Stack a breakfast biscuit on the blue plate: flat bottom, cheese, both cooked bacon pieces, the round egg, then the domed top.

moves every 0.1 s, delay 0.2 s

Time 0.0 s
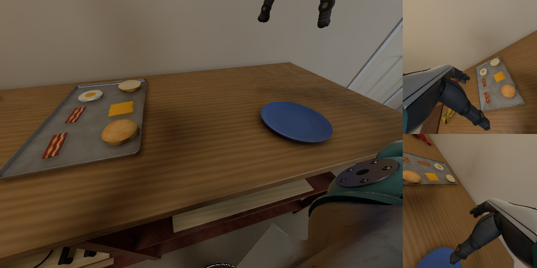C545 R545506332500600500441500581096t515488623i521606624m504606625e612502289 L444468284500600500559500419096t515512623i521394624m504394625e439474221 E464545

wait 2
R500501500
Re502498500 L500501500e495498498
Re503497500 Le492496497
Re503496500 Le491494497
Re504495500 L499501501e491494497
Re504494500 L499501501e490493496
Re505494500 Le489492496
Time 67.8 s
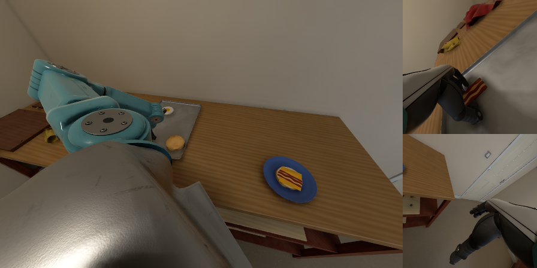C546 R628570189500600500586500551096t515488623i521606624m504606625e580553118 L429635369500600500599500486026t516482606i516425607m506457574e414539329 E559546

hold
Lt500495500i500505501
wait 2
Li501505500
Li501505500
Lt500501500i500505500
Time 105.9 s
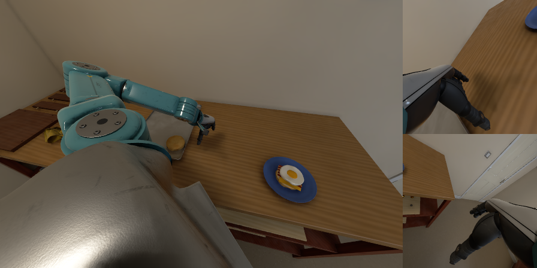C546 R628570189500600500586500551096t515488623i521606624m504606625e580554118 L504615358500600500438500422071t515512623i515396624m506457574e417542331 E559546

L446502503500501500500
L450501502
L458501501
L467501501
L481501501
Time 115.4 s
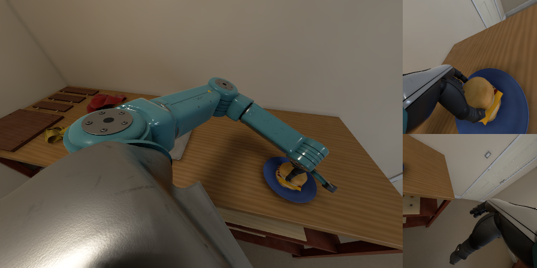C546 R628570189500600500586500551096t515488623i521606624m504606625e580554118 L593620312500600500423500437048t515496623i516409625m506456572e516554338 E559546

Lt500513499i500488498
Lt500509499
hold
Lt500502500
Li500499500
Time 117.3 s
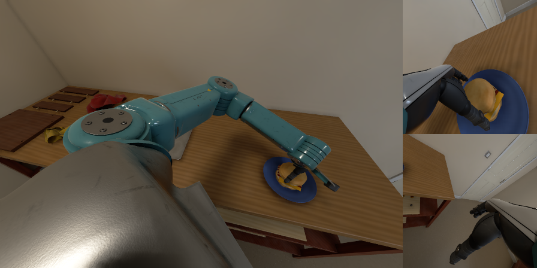C546 R628570189500600500586500551096t515488623i521606624m504606625e580554118 L593616312500600500423500437072t515512623i515394624m506456574e516552339 E559546

L479457508
L465466514
L455476519e458484522
L450482520e453486520
L453486518
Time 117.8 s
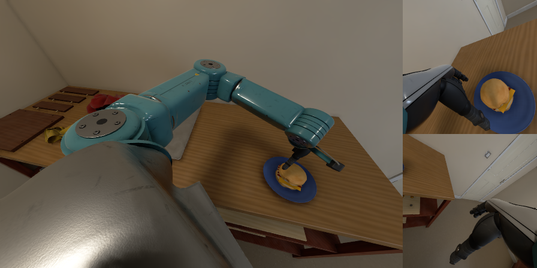C546 R628570189500600500586500551096t515488623i521606624m504606625e580554118 L580598317501600500422501437072t515512623i515394624m506456574e503542348 E559546

L461489516
L474493511
L487497505
hold
hold
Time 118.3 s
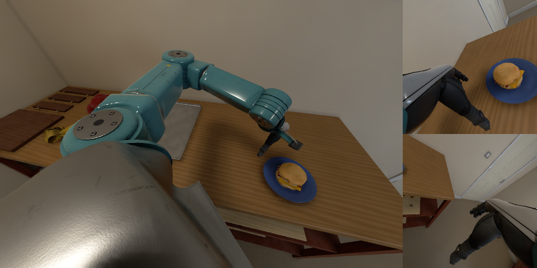C546 R628570189500600500586500551096t515488623i521606624m504606625e580554118 L563593324501600500423500437072t515512623i515394624m506456574e485539353 E559546

hold
hold
hold
hold
hold
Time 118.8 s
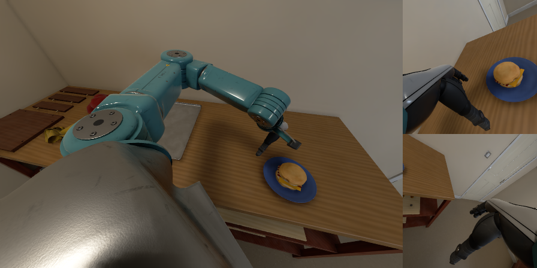C546 R628570189500600500586500551096t515488623i521606624m504606625e580554118 L563593324500600500423500437072t515512623i515394624m506456574e485539353 E559546

hold
hold
hold
hold
hold
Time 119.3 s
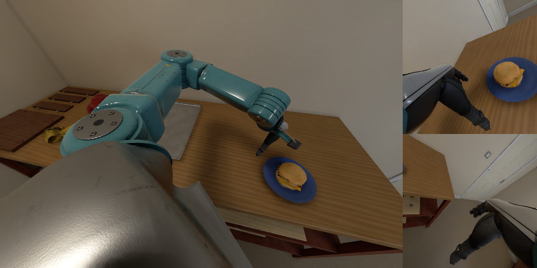C546 R628570189500600500586500551096t515488623i521606624m504606625e580554118 L563593324500600500423500437072t515512623i515394624m506456574e485539353 E559546

done
